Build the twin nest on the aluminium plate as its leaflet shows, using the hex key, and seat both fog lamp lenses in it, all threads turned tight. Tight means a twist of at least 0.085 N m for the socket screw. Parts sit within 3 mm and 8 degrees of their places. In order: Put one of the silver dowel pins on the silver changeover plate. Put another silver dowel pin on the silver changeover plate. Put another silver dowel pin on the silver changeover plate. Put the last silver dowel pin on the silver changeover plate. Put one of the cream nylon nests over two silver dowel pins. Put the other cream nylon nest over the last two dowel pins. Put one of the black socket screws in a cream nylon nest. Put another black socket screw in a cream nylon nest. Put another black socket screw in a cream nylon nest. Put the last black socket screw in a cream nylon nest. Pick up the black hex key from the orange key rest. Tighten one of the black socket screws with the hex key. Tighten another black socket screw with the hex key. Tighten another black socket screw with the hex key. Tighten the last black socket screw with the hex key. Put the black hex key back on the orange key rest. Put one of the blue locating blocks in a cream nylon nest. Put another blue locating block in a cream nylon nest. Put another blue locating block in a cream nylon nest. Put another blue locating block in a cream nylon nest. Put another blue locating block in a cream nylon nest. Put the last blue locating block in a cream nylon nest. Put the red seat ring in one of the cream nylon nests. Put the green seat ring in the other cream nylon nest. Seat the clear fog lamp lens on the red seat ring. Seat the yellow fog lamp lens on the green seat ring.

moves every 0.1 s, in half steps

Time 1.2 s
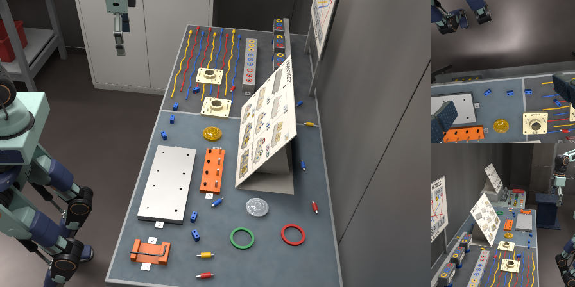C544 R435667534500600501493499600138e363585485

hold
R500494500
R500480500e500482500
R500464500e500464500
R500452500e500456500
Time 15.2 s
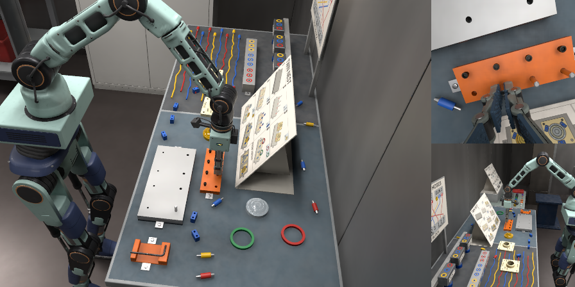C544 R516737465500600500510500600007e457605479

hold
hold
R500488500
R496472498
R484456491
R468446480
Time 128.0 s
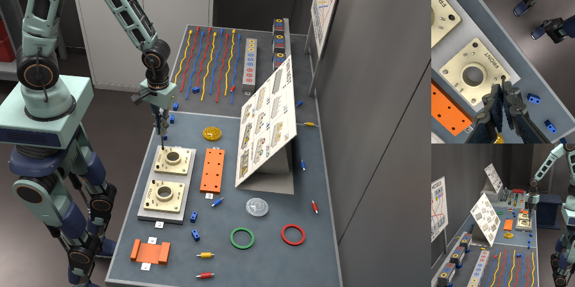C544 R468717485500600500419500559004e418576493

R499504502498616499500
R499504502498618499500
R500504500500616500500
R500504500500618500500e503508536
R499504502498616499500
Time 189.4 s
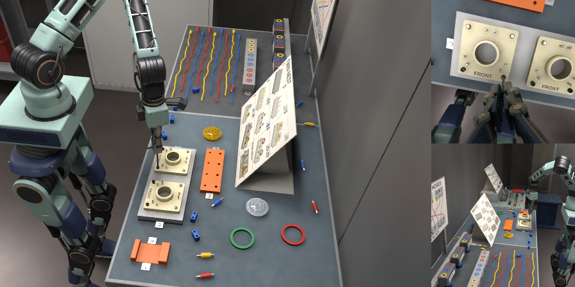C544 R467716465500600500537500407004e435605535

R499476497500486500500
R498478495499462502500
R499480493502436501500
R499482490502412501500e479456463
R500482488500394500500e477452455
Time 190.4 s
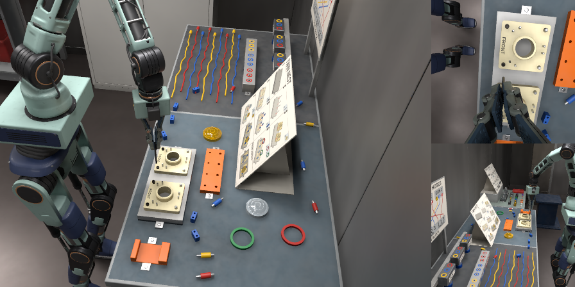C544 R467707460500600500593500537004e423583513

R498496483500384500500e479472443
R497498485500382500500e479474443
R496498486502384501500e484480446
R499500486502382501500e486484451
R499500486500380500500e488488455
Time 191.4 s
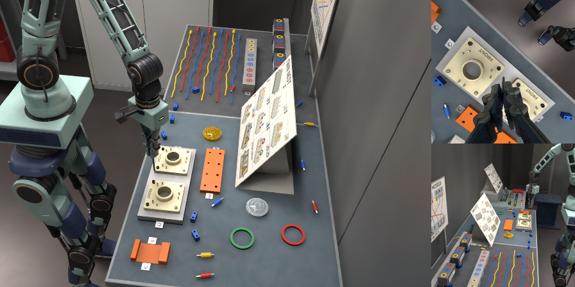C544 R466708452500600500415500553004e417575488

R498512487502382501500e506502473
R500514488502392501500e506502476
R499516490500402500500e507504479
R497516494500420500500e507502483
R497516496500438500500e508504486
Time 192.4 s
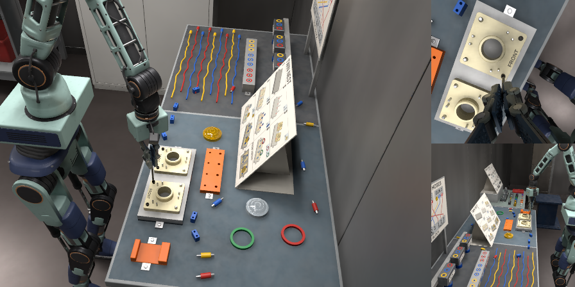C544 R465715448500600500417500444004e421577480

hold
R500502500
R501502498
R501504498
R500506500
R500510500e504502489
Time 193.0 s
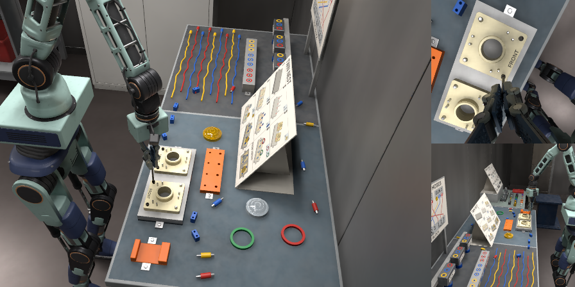C544 R466716448500600500417500444004e422577480

R500510500500506500500e505504487
R499508502502540501500
R497504501500580500500
R497504501499606502500
R497504501499614502500
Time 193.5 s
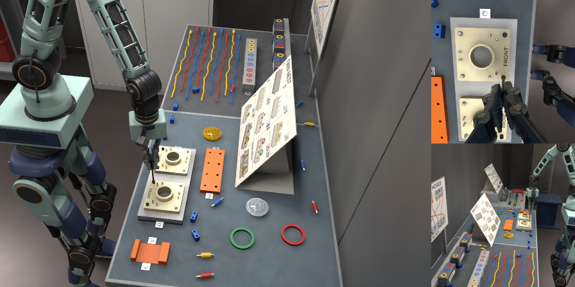C544 R465717448500600500400500490004e423577481

R497506501500620500500e519510531
R496506503500620500500
R498506504500622500500
R500506504499620502500
R500506504500620500500e525516541
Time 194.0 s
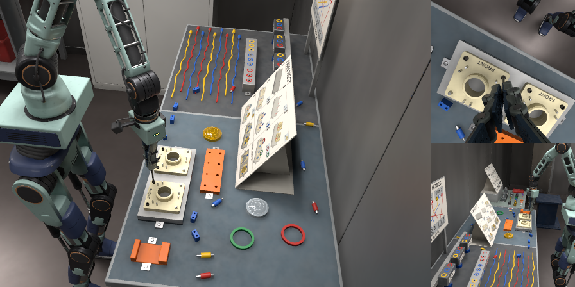C544 R465717448500600500448500585004e427580489

R500506504500622500500
R501506503500622500500
R501506503500620500500e525526546
R501506503500622500500
R501506503500620500500
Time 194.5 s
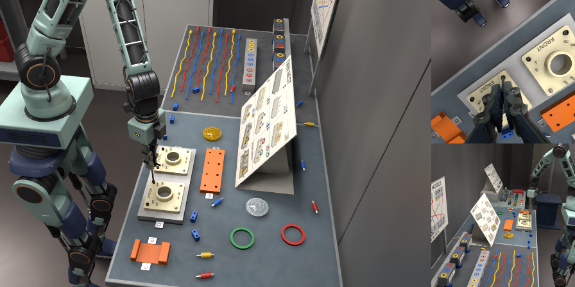C544 R465717449500600500555500584004e433585501

R503506504500620500500e531536551
R503506504500622500500
R503506504497622501500
R504506502498620499500e531546551
R504506502500622500500
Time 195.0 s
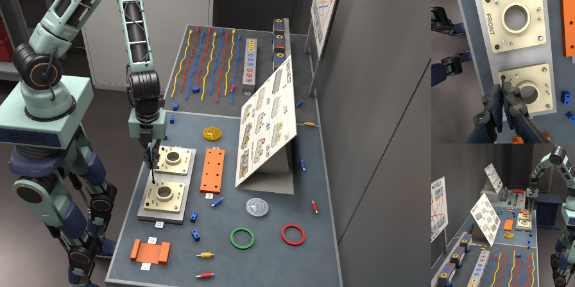C544 R465717449500600500599500487004e440595515

R504506502500620500500
R502506501500618500500e526552540
R502506501498618499500
R502506501498612499500
R502506501500598500500e520542525
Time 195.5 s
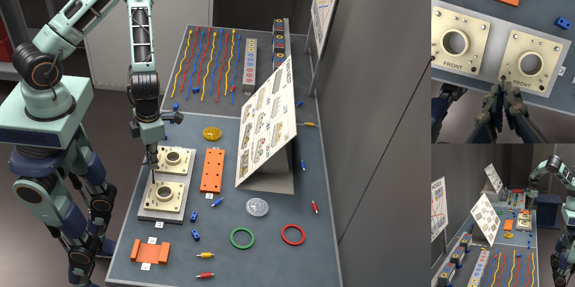C544 R466717449500600500534500406004e446607524

R502506501500560500500
hold
R502506501500504500500
hold
R502504501
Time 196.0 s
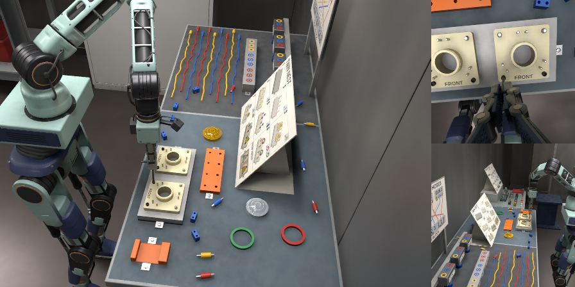C544 R466717449500600500508500400004e448610526

R502494501500496500500
R502484501500486500500
R501484503503454499500
R501494503502418501500
R500500500500396500500e481460476
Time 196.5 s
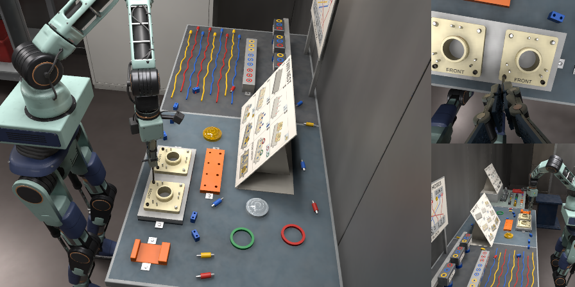C544 R466715449500600500541500409004e445605524

R499500502500384500500
R496500503500382500500
R497500501500380500500e472454459
R497500501502380501500
R497500501501382503500
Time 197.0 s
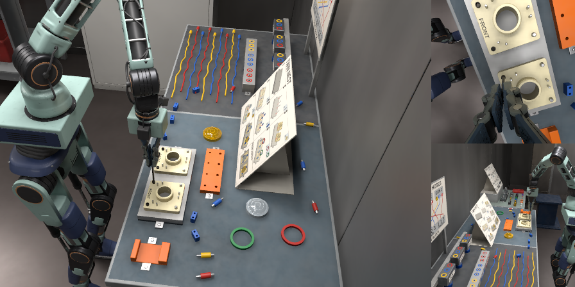C544 R465715449500600500600500496004e438592514

R498500499500382500500e472462455
R496500498500380500500
R496500498502380501500
R496500498502382501500
R499500497500380500500e477476455
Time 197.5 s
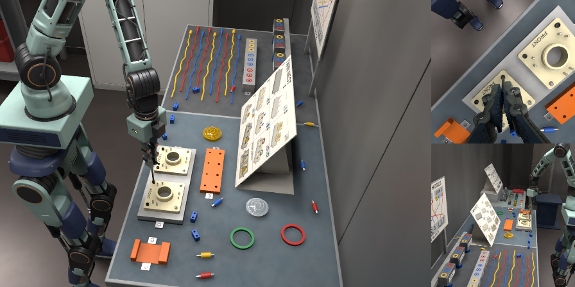C544 R465715449500600500548500588004e430583500

R499500497500382500500
R498500499502382501500
R499500497502382501500e482488463
R502500496500382500500
R503500499500380500500
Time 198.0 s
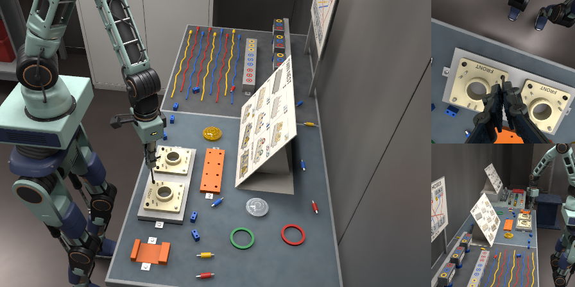C544 R465715448500600500442500581004e425579489

R501500498500380500500
R501500498502382501500e489494474
R503500499502382501500
R504500500501384498500
R503500499501390498500
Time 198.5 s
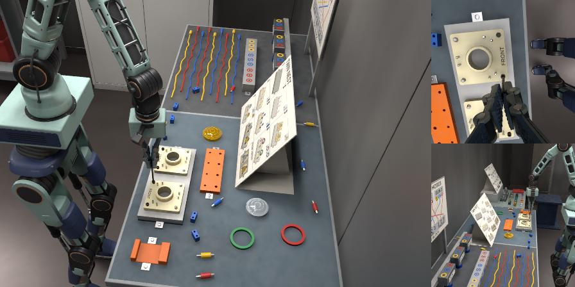C544 R466715448500600500402500483004e422577481

R500500500502404501500e496498486
R502500501500442500500
R502500501500480500500
hold
hold
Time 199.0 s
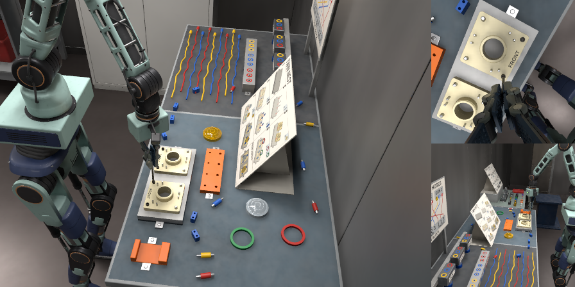C544 R466715448500600500420500440004e421577479

R500502500
hold
R500504500
R500506500
R500510500
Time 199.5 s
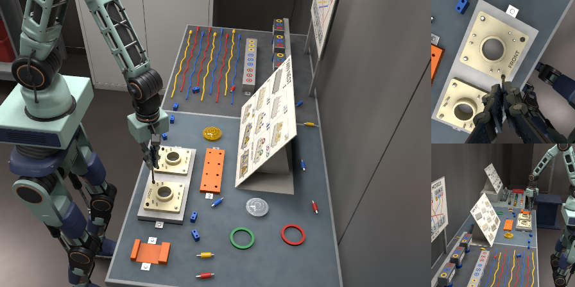C544 R466716448500600500419500441004e422577479

R500510500500504500500e506502489
R496508503500526500500e502500492
R495506504500554500500
R497506505500584500500
R498506504502604501500
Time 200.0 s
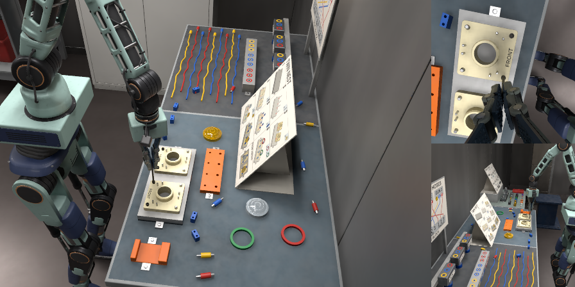C544 R465717448501600499403500474004e422577479

R498506504502616501500
R498506504502618501500
R500506504500618500500e519510531
R501504503500616500500
R501504503500618500500
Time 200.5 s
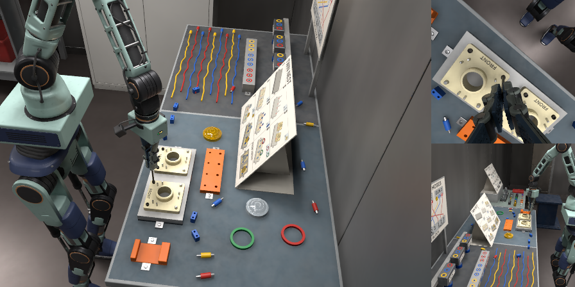C544 R465717448500600499432500573004e426579486

R501504503501618498500e522514535
R501504503501620498500
R502504501500618500500
R502504501500616500500
R502504501498618499500e525524546
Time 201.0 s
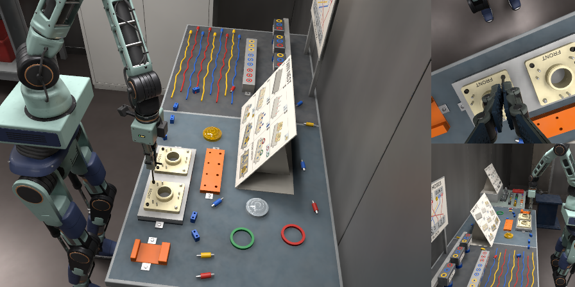C544 R465717449500600500532500595004e431582496

R502504501498618499500
R502504501498620499500
R503504499498618499500e528534549
R503504499498616499500
R502504501498618499500
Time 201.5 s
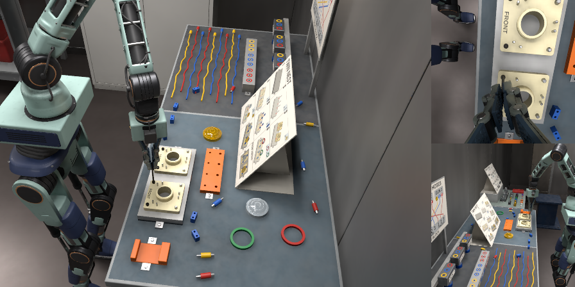C544 R465717449500600501599500515004e437590508

R500504500498618499500e528544549
R500504500498618499500
R502504501499618502500
R502504501499616502500e527550542
R500504500498614499500
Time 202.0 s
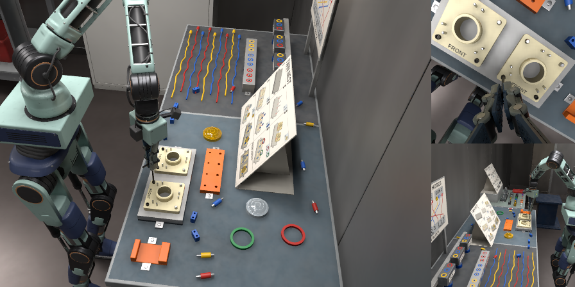C544 R465718448500600501559501420004e444601519

R500504500498598499500
R502504501500572500500e514534524
R502504501499540502500
hold
hold
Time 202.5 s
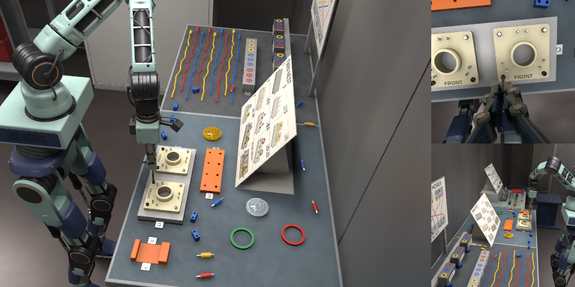C544 R465718449500600500508500400004e447608525

hold
R502492501500496500500
R502482501500486500500
R502484501501454498500
R500494500503418499500
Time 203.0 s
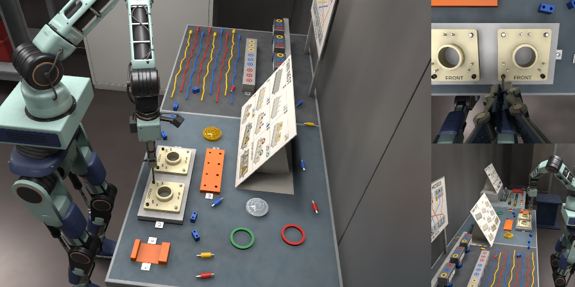C544 R466715449500600500524500403004e444605524

R500500500502396501500e481458469
R500500500499386502500
R499500502500382500500
R497500501500382500500e473456458
R498500499500380500500
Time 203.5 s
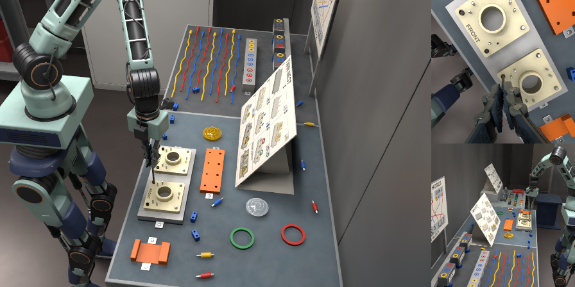C544 R465715449500600500596500473004e438593514

R499500502502380501500
R498500499502380501500e474466452
R498500499500380500500
R497500501500382500500
R498500499502382501500e479476456
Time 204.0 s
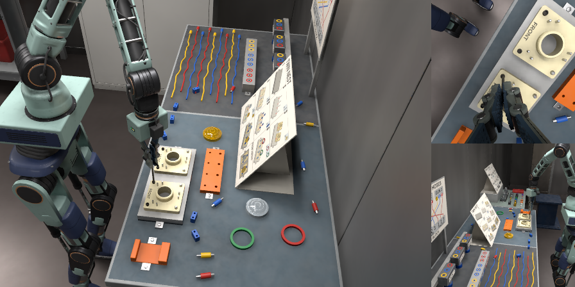C544 R465715449500600500565500576004e430583500

R499500497502382501500
R501500498500382500500
R498500499500382500500
R498500499502382501500e486488467
R501500498502382501500
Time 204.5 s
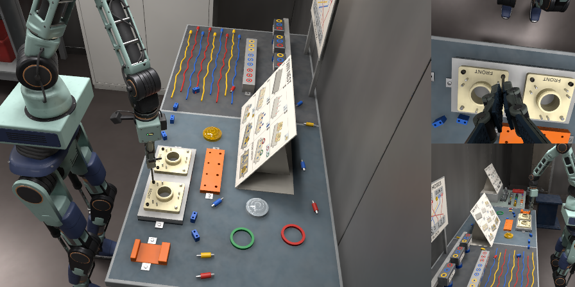C544 R465715448500600500461500592004e425579489

R501500498500380500500
R501500498500382500500
R500500500500382500500
R502500501502382501500e491496479
R502500501503384499500
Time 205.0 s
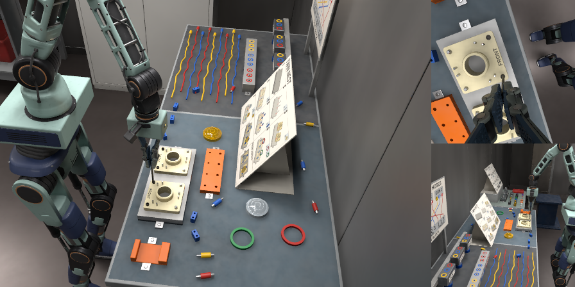C544 R465715448500600500400500506004e422577481

R502500501503388499500
R500500500500402500500
R500500500500442500500
R500500500500480500500
hold
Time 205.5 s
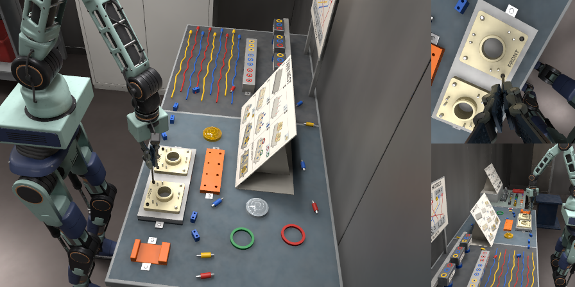C544 R465715448500600500419500441004e420576477

R500500500500500500500
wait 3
R503502499
R503506499
R500508500
R500510500
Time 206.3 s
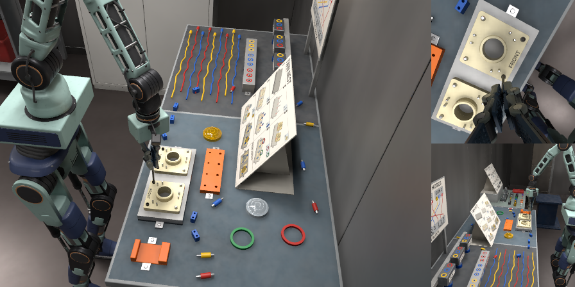C544 R466716448500600500420500441004e421577477

R499510502500504500500
R500506500500526500500
R500504500500554500500e510504515
R500504500500584500500
R499504502498604499500
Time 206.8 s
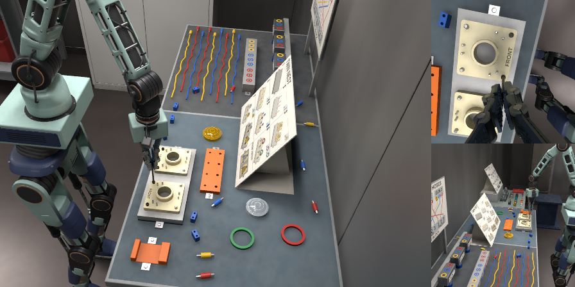C544 R466717448500600500403500475004e423578479

R499504502498614499500
R499504502498618499500e518508530
R499504502500618500500
R499504502500616500500
R499504502500616500500e519514536
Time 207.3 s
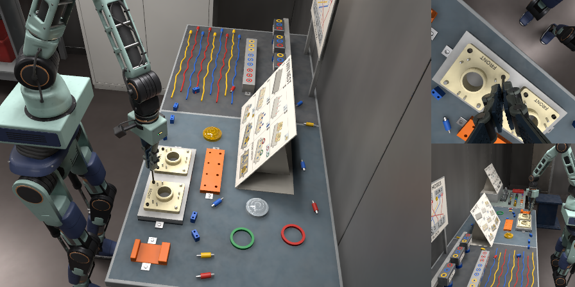C544 R465717448500600500432500573004e426579486

R501504503500618500500
R501504503499616502500
R501504503500616500500
R501504503498618499500e523520545
R501504503498616499500
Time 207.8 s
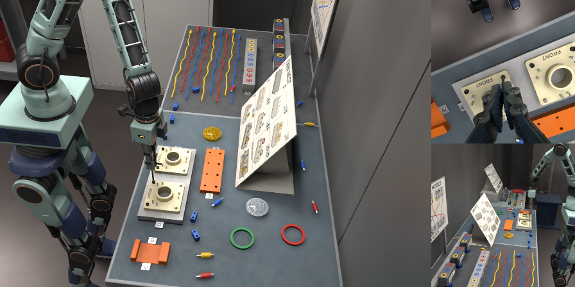C544 R465717449500600500533500594004e431583497

R503504504500616500500
R502504501500618500500e529532550
R502504501500618500500
R504504502498618499500
R504504502498618499500e527542551
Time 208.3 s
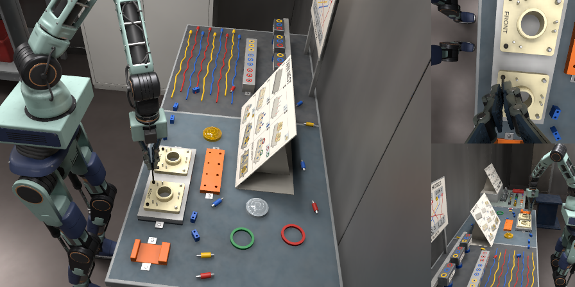C544 R465718449500600500599500515004e438591509

R504504502498620499500
R504504502498618499500
R504504502498616499500e525546541
R502504501499618497500
R504504500498614499500e525548534
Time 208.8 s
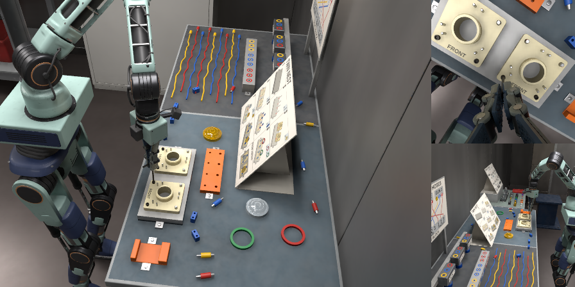C544 R465718449500600500558500419004e444602521

R504504500500594500500
R502504501500572500500
R502504501499542497500
hold
hold
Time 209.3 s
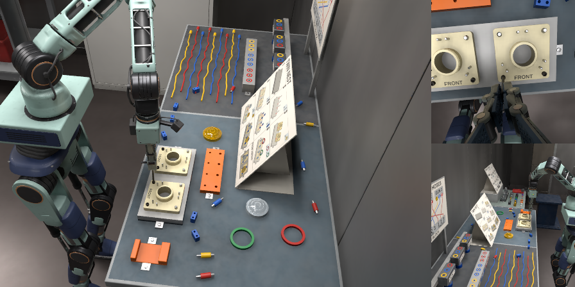C544 R465718448500600500508500400004e447608525

R504492502500496500500e495500504
R504482502500486500500e489492503
R502484501501454498500e484476491
R500494500501418498500e482464479
R497500501502396501500
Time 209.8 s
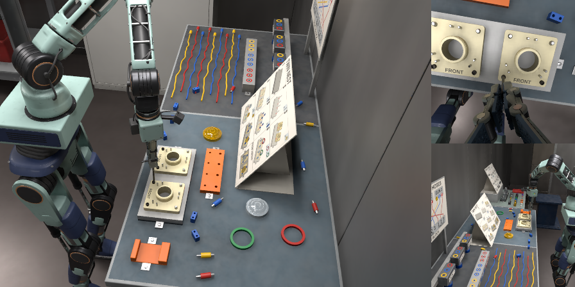C544 R466715449500600500541500409004e444604523

R499500502501386503500
R499500502500380500500e473454462
R499500502500380500500
R497500501500380500500
R498500499502380501500e472456451
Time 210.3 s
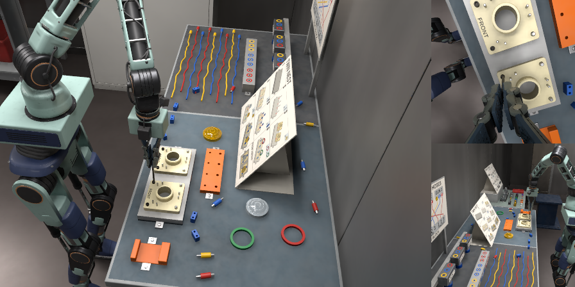C544 R466715449500600500600500496004e437591512

R496500498502382501500
R498500499500380500500e473468453
R498498499500380500500
R497500501502382501500
R498500499502380501500e479478456
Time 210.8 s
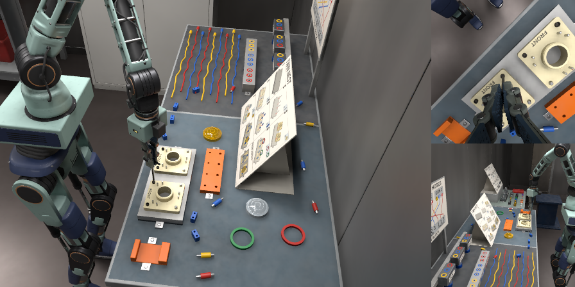C544 R465715449500600500548500588004e430582498

R499500497500382500500
R501500498500380500500
R501500498502380501500
R499500497502382501500e486490467
R501500498500382500500
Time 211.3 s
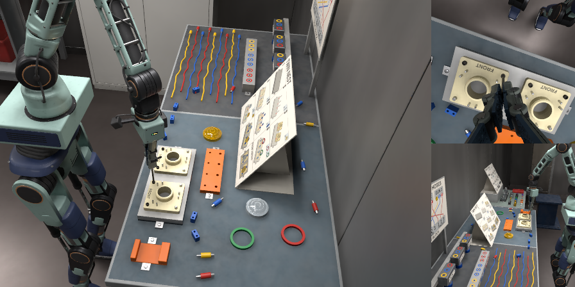C544 R465715448500600501442500581004e425578488

R500500500500380500500
R501500498500380500500
R503500499502382501500e490496476
R502500501502384501500
R502500501501390498500
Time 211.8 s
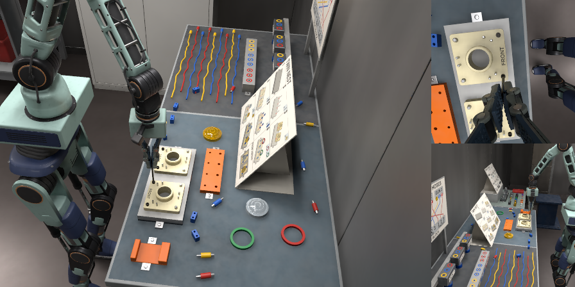C544 R466715448499600500401499483004e422577480

R500500500501402498500
R500500500500442500500
hold
hold
R500500500502500501500
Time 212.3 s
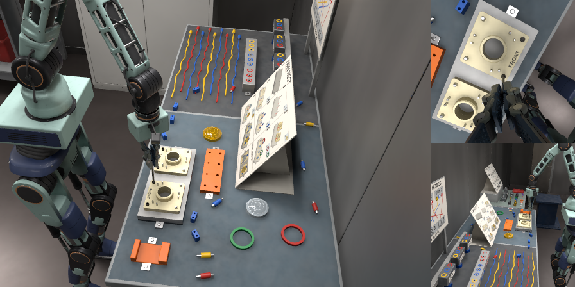C544 R466715448500600500419500441004e420576477

hold
R500500500500500500500
hold
hold
R500502500
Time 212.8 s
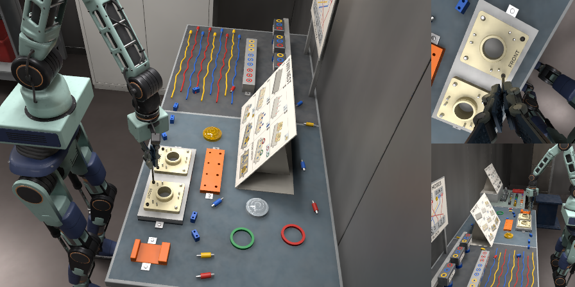C544 R466715448500600500420500441004e420576477

R500506500
R500508500
R500510500
R498512499500504500500
R499508502500526500500
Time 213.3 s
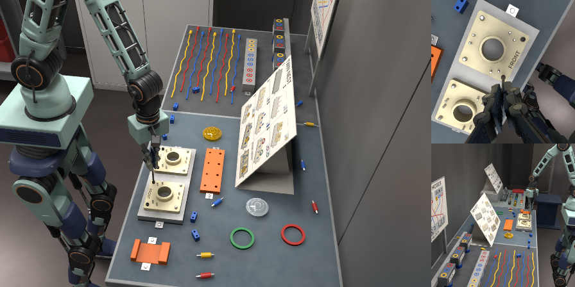C544 R466717448500600500419500441004e422577477

R497506501500554500500
R497506501500584500500
R497506501500606500500
R497506501499614502500
R499506502499616502500
